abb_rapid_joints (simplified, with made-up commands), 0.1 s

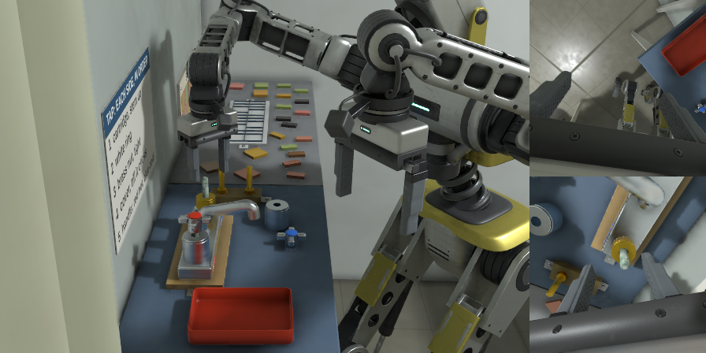R joints 120 54 -116 109 -74 83 135, 417 -244 137, 0 -1 -100, 100 9 0, 58. L joints 127 43 -104 73 113 -109 30, 477 293 316, 0 0 -100, 0 -100 0, 110. Torso joints 336. Base. Camera 1023 858 728, -50 -75 -43, -83 56 0
T_ROB_R: MoveAbsJ [119.8,53.7,-116.5,109.2,-74.4,83.2,135.3], v10, fine, tool0;
T_ROB_R: g_MoveTo 58.3;
T_ROB_L: MoveAbsJ [127.4,43.5,-104.4,73.5,112.6,-108.9,30.4], v10, fine, tool0;
T_ROB_L: g_MoveTo 110.0;
Set_torso [335.6];
Set_base [0.0,0.0,0.0];

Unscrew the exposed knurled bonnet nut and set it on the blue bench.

T_ROB_R: MoveAbsJ [117.5,53.3,-118.9,108.1,-76.6,79.3,154.0], v150, fine, tool0;
T_ROB_L: MoveAbsJ [127.3,43.5,-104.4,73.6,112.6,-108.8,30.4], v10, fine, tool0;
Set_torso [336.6];
Set_base [-0.2,0.0,0.0];
